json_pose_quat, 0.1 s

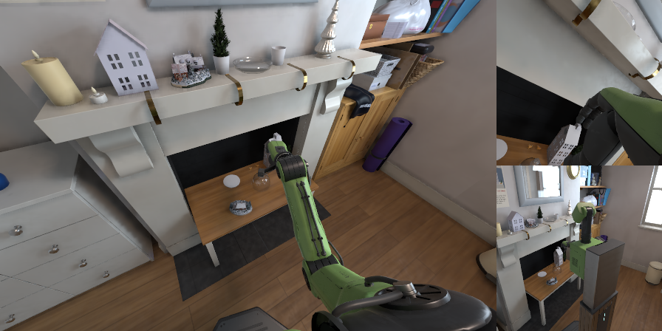R 613 -237 488, 45 -6 -89, 88 -16 46, 54, tips 15 12 124, 21 81 125, 4 81 126, -13 81 121. Base. Head -14 45. Camera 126 -21 968, 69 -17 -70, -25 -97 0
{"arm": {"position": [0.613, -0.237, 0.488], "rotation": [0.173, 0.746, 0.624, 0.158], "gripper": 0.054, "thumb": [0.015, 0.012, 0.124], "index": [0.021, 0.081, 0.125], "middle": [0.004, 0.081, 0.126], "ring": [-0.013, 0.081, 0.121]}, "base": [0.000, 0.000, 0.000], "head": [-0.249, 0.781]}

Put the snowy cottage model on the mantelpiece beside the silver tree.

{"arm": {"position": [0.616, -0.236, 0.487], "rotation": [0.173, 0.747, 0.623, 0.156], "thumb": [0.015, 0.013, 0.124]}, "base": [0.037, 0.002, 0.101], "head": [-0.248, 0.779]}
